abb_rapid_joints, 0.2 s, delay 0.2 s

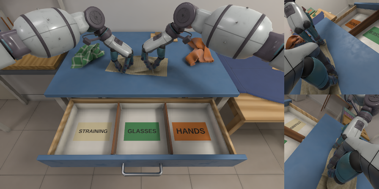R joints 108 39 -78 90 101 -63 -38, 773 -51 169, 1 0 -100, 11 99 0, 0, tips 21 51 151, 29 67 154, 6 66 152. L joints 110 38 -84 81 110 -68 -57, 792 98 135, 0 4 -100, 7 100 4, 0, tips 21 -44 154, 30 -63 155, 6 -63 154. Torso joints 380. Base. Head 0 50. Camera 230 0 599, 64 0 -77, 0 -100 0
T_ROB_R: MoveAbsJ [108.0,38.5,-78.2,89.9,101.3,-63.0,-38.5], vmax, fine, tool0;
T_ROB_R: g_MoveTo 0.0;
T_ROB_R: Set_thumb [20.6,50.5,150.9];
T_ROB_R: Set_index [29.4,66.6,153.6];
T_ROB_R: Set_middle [6.2,66.0,152.4];
T_ROB_L: MoveAbsJ [110.0,37.9,-83.6,81.2,110.1,-67.6,-57.5], vmax, fine, tool0;
T_ROB_L: g_MoveTo 0.0;
T_ROB_L: Set_thumb [21.2,-43.8,153.5];
T_ROB_L: Set_index [30.1,-62.7,154.9];
T_ROB_L: Set_middle [5.6,-62.7,154.0];
Set_torso [379.7];
Set_base [0.0,0.0,0.0];
Set_head [0.0,50.1];

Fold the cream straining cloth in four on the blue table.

T_ROB_R: MoveAbsJ [108.1,38.6,-78.2,90.0,101.3,-63.1,-38.4], vmax, fine, tool0;
T_ROB_R: Set_thumb [23.4,61.0,147.1];
T_ROB_R: Set_index [29.2,58.9,150.3];
T_ROB_R: Set_middle [6.3,64.1,151.5];
T_ROB_L: MoveAbsJ [111.2,37.9,-84.2,80.8,111.8,-67.7,-58.5], vmax, fine, tool0;
T_ROB_L: Set_thumb [23.3,-64.5,146.7];
T_ROB_L: Set_index [29.1,-48.7,148.8];
T_ROB_L: Set_middle [6.3,-58.7,151.5];
Set_base [0.1,0.0,0.0];
Set_head [0.0,50.0];
